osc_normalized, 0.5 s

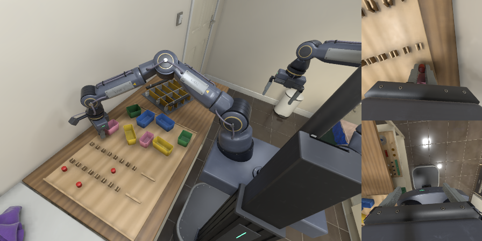R 304 52 284, 0 0 -100, 0 -100 0, 110. L -156 726 36, 0 0 -100, 38 93 0, 17. Base. Camera -503 248 695, 68 21 -70, 43 -89 15

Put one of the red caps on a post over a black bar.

[0.000, 0.000, 0.000, 0.000, 0.000, 0.000, -1.00, 0.368, -0.016, 0.393, -0.009, -0.001, -0.115, 1.00, 0.000, 0.000, 0.000]
